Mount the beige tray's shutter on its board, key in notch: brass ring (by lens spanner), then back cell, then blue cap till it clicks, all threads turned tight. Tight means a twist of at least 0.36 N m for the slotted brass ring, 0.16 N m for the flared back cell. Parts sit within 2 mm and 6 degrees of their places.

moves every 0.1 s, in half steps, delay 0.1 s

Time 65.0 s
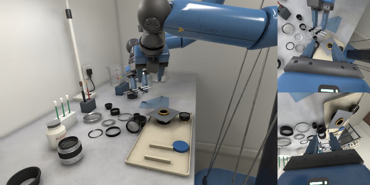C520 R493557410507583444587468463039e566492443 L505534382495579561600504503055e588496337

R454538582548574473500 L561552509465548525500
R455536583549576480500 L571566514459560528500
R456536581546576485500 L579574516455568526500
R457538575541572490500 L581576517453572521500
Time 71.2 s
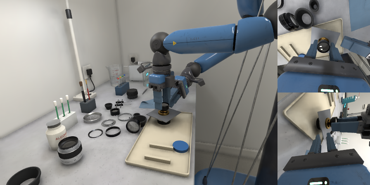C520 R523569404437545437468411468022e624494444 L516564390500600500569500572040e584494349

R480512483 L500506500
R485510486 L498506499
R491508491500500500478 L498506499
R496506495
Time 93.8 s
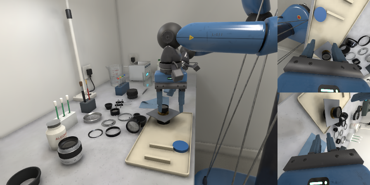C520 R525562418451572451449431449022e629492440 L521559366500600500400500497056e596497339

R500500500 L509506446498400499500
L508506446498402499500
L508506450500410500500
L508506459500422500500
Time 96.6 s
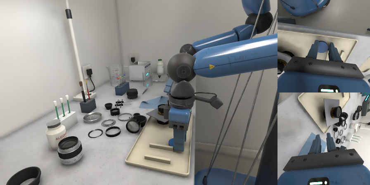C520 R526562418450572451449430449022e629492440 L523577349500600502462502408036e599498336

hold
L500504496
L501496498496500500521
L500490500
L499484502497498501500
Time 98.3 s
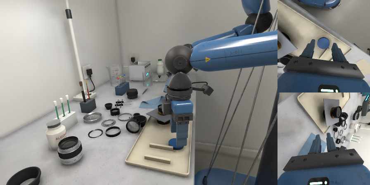C520 R526562418451572451449430449022e629492440 L522574352500600500504500400057e599498337

L500526500
L500518500
L500508500500500500478
L500504500
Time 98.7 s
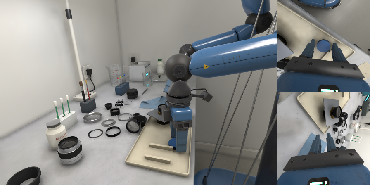C520 R525562418451572451449430449022e629492440 L522579352500600500504500400057e598498337

hold
hold
hold
hold
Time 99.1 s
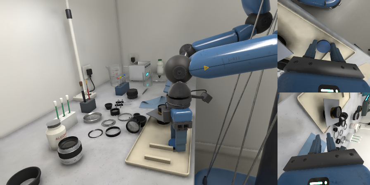C520 R525562418451572451449430449022e629492440 L522579352500600500504500400045e597497337

hold
L502490501
L502478501
L500462504
L498450513500502500500
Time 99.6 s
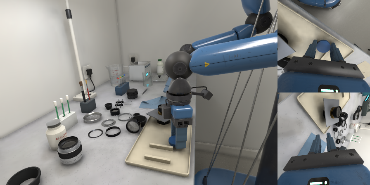C520 R525562418451572451449430449022e629492440 L522574352500600500504500400045e599498337

L496446534500508500500
L494450555500516500500
L490460580501522498500
L488472597501526498500
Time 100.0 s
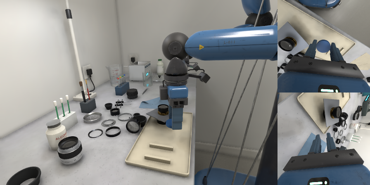C520 R526562418451572451449430449022e629492440 L521563364500600500493500400045e596497339

L488480602500526500500
L489486596502526501500
L490494576503520499500
L493502553501514498500
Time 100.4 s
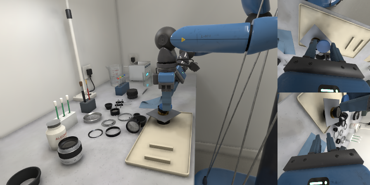C520 R525562418451572451449430449022e629492440 L518560385500600500475500403045e588495346

L496506529500508500500
L499506511
hold
L500500500
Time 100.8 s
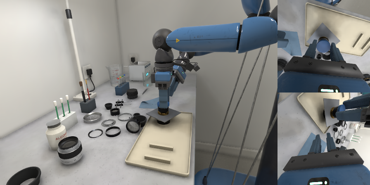C520 R525562418451572451449430449022e629492440 L518562389500600500472500404045e586495348

L500500500
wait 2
L500504500
L500508500
L500508500
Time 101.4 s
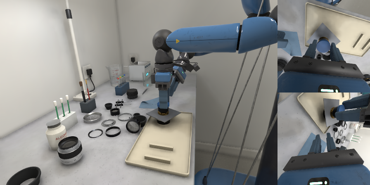C520 R525562418451572451449430449022e629492440 L518563389500600500472500404045e586495348

L500508500
L500508500
L500508500
L500508500
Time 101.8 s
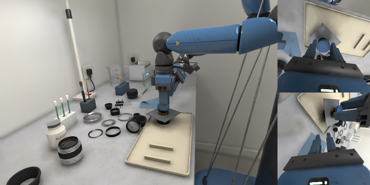C520 R525562418451572451449430449022e629492440 L518564389500600500472500404045e586495348

L500510500
L500512500
L500516500
hold
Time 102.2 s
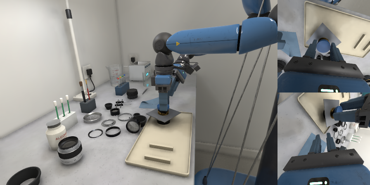C520 R526562417450572451449430449022e629492440 L518565389499600500472500404045e585494348

hold
L502508501
L502502501501502498510
L502500501501502498508
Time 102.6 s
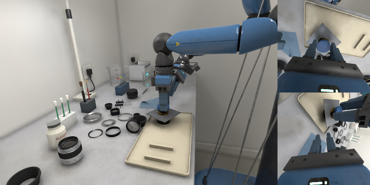C520 R526562418451572451449430449022e629493440 L518565389500600500471500404045e586495348

hold
hold
L500498500
L496488500
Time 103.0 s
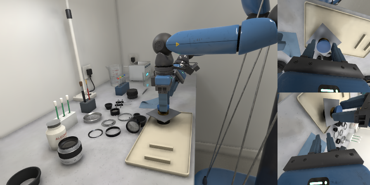C520 R525562418451572451449430449022e629492440 L518565389500600500471500404053e586495348

L490478502500500500516
L494476499
L499476493
L504470479
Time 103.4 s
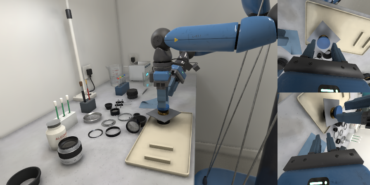C520 R525562418451572451449430449022e629492440 L517560388500600500471500404064e585495348

L507460465
L509456455
L509460455
L506472462
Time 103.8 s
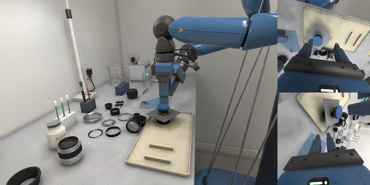C520 R526562418451572451449430449022e629492440 L518550379500600500471500404069e590496344

L504484475
L501492489
L501498498
hold
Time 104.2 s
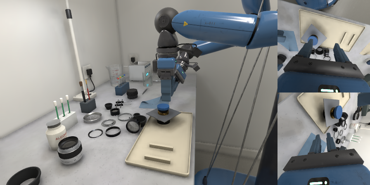C520 R525562418451572451449430449022e629492440 L519548376500600500471500404069e591496342

hold
hold
hold
hold
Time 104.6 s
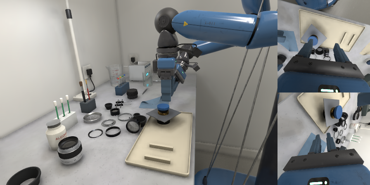C520 R525562418451572451449430449022e629492440 L519548376500600500471500404069e591496342

hold
hold
hold
hold
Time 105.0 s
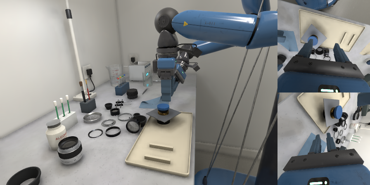C520 R525562418451572451449430449022e629492440 L519548376500600500471500404069e591496342

done
